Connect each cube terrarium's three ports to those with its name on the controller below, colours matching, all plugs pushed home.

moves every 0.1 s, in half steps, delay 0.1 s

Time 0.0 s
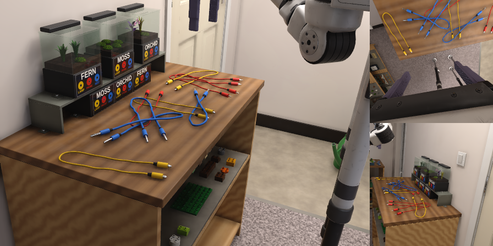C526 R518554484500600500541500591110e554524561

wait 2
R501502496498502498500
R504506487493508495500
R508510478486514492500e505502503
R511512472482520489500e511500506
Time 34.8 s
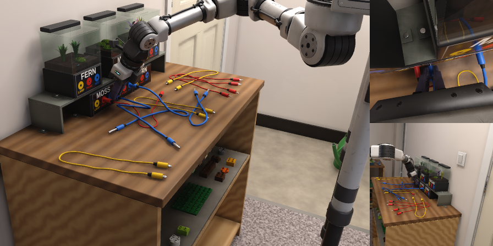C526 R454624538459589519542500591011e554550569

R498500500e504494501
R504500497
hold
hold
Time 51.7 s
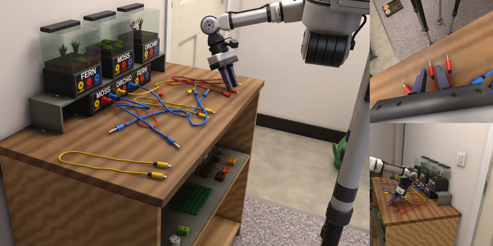C526 R554630581538587467435500424025e615555577

hold
hold
hold
hold
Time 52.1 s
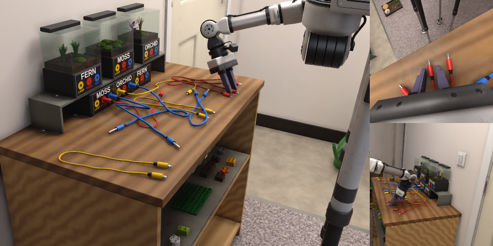C526 R554633581538587467435500424017e614555577

hold
R500498500
R498482498
R493462497500502500500
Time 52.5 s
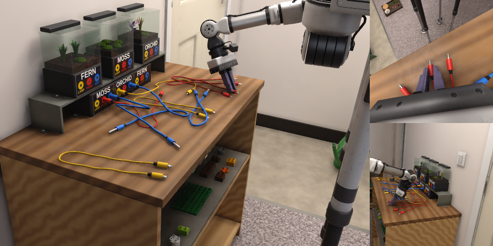C526 R554632581538587467435500424011e614555577

R469448485500514500500
R444448471500530500500e476482504
R431462463500550500500e478488504
R431478465500564500500e490496502
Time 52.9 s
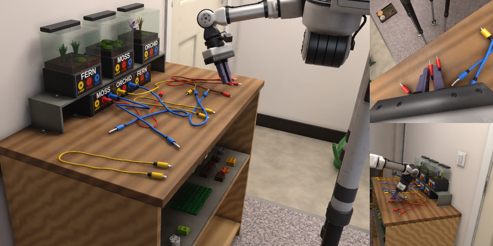C526 R546623577533587463425500434011e613552577

R433488467500574500500e502504500
R434492469500576500500e510502498
R436494471500576502500e516502497
R438496472500576502500e523496494
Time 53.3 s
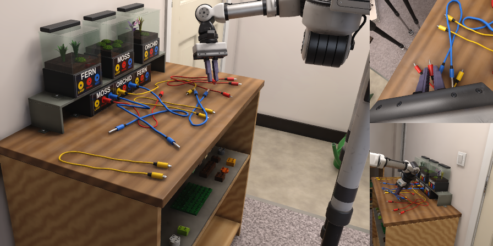C526 R533620570512587451402501478011e612552577

R439496474500576502500e519496495
R437496477500576500500e519492495
R435496479500576500500e515480493
R437498479500576500500e511470492
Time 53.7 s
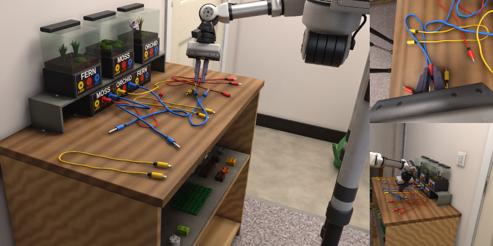C526 R520619565485587452405500530011e615551576

R437500479500576500500e507466493
R440498480500576500500e497454492
R440500482500576502500e482434489
R440500484502576502500e467430487
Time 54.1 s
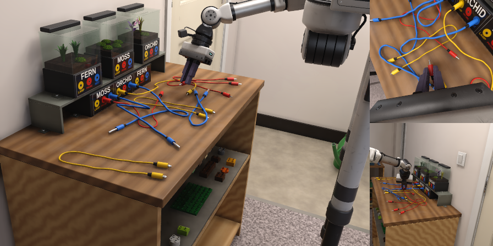C526 R508619560463587466432500574011e616544575

R445500485502572500500e455430488
R449500487500568500500e440424484
R454502490500564500500e432428482
R456502490500562500500e435452487
